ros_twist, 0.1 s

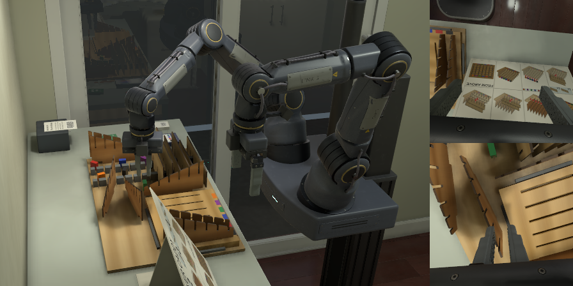R 551 -50 157, -1 -3 -100, -97 23 1, 17. L 388 332 346, 0 0 -100, 0 100 0, 110. Base. Camera 780 1313 987, -27 -84 -47, -96 29 4

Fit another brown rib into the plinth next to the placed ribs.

right_twist: {linear: {x: 0.072, y: -0.104, z: -0.028}, angular: {x: 0.09, y: -0.02, z: 0.85}}
right_gripper: {position: 0.017}
left_twist: {linear: {x: 0.000, y: -0.004, z: 0.001}, angular: {x: 0.00, y: 0.00, z: 0.00}}
left_gripper: {position: 0.110}
cmd_vel: {linear: {x: 0.000, y: 0.000}, angular: {z: 0.00}}
